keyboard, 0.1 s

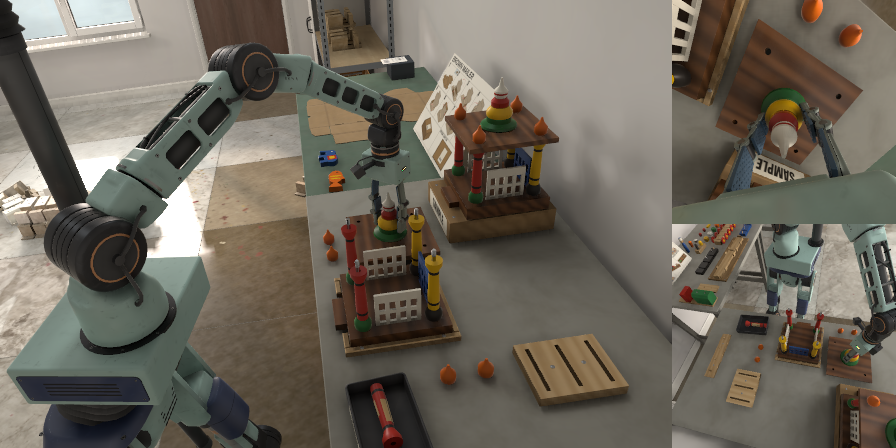R 60 700 1048, 1 100 0, -78 1 63, 56. Base. Camera 765, -6 55 83, 99 10 0

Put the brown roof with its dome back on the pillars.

> x9
